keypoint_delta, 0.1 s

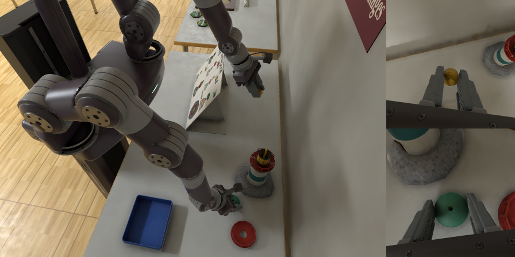R 129 896 356, 53 80 28, 46 0 -89, 53. L 219 615 653, 52 85 -10, -51 22 -83, 24. Base. Camera 917, -2 78 62, 100 3 0

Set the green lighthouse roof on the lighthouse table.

R499500500504500494499500505 L500500500504498508495501493 B500500500
